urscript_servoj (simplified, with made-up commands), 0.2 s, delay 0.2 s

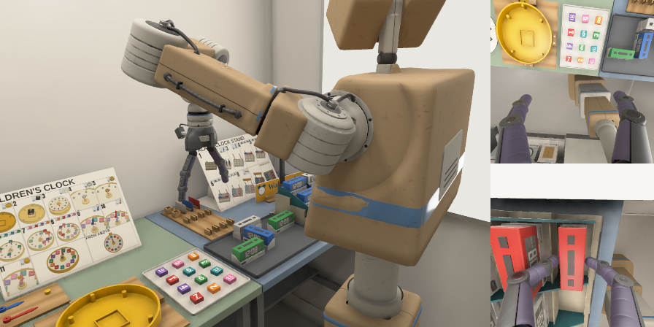R joints 85 75 -122 64 -49 13 -87, 308 -657 89, 10 -3 -99, -98 14 -11, 41, tips 0 -29 146, 0 28 146. L joints 118 23 -100 105 -84 25 -99, 368 180 338, 0 0 -100, 0 -100 0, 126, tips 0 75 146, 0 -74 147. Torso joints 664. Base. Camera -223 757 636, 60 -75 -29, -79 -62 -3
right: servoj([1.4921, 1.3079, -2.1340, 1.1098, -0.8619, 0.2267, -1.5136])
right: rq_move(173)
right: set_thumb([0.000, -0.029, 0.146])
right: set_index([0.000, 0.028, 0.146])
left: servoj([2.0659, 0.3951, -1.7540, 1.8286, -1.4667, 0.4408, -1.7265])
left: rq_move(0)
left: set_thumb([0.000, 0.075, 0.146])
left: set_index([0.000, -0.074, 0.147])
set_torso([0.664])
set_base([0.000, 0.000, 0.0000])

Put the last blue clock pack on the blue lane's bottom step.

right: servoj([1.5281, 1.3259, -2.1283, 1.1297, -0.9001, 0.2116, -1.5261])
right: rq_move(169)
right: set_index([0.000, 0.029, 0.146])
left: servoj([2.0661, 0.3956, -1.7538, 1.8295, -1.4666, 0.4408, -1.7260])
set_base([0.000, 0.000, -0.0001])
